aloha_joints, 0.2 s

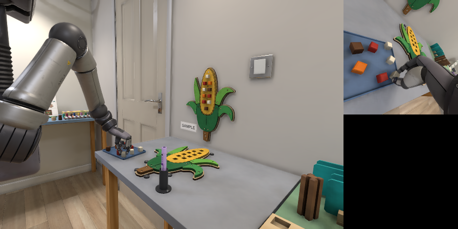R joints 155 -6 40 121 -68 -52 131, 411 -6 27, 0 0 -100, 77 -64 0, 5, tips 13 27 104, 13 51 105, 6 37 55, -8 34 49. Torso joints 606. Base. Camera 99 -676 286, 65 75 -13, 76 -65 2
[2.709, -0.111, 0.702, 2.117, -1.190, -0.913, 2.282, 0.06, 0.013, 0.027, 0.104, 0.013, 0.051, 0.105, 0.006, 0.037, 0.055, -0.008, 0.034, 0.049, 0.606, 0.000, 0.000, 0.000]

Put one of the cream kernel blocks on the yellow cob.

[2.739, -0.074, 0.717, 2.107, -1.156, -0.949, 2.224, 0.00, 0.014, 0.040, 0.100, 0.015, 0.037, 0.100, 0.006, 0.038, 0.053, -0.008, 0.035, 0.047, 0.606, 0.000, 0.000, 0.000]
